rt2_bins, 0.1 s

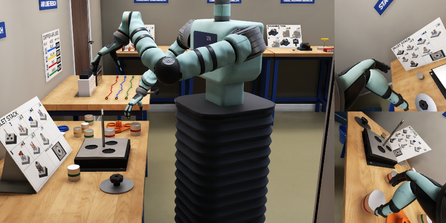R 202 -484 107, 0 0 -100, 96 26 0, 68, tips 13 -1 104, 18 79 105, 3 80 105. L 461 -43 437, 0 0 -100, -100 0 0, 81, tips 13 10 103, 18 -89 104, 3 -90 105. Base. Camera 848 1360 707, -39 -87 -28, -91 41 0

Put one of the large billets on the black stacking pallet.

0 127 126 118 128 128 128 39 128 128 128 128 128 128 128 128 128 128 128 128 128 128 128 0 128 128 128 128 128 128 128 128 128 128 128 128
